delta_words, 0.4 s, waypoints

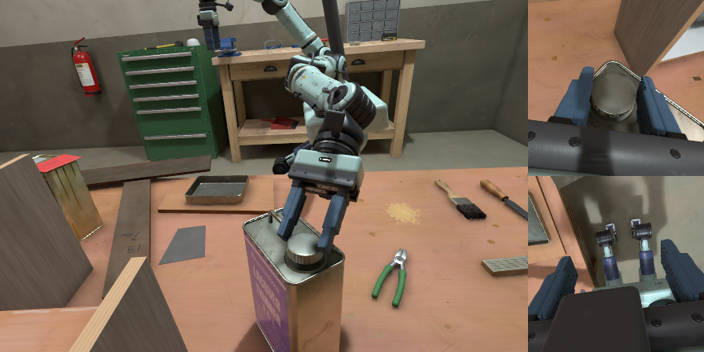R -207 34 1268, 0 100 0, 9 0 100, 94. L 35 249 304, -42 57 -71, -86 1 52, 47. Camera 520, -4 45 89, 100 8 0

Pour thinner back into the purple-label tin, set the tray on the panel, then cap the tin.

R near 1 tipaway 0 L down 3 cw 8 close 10
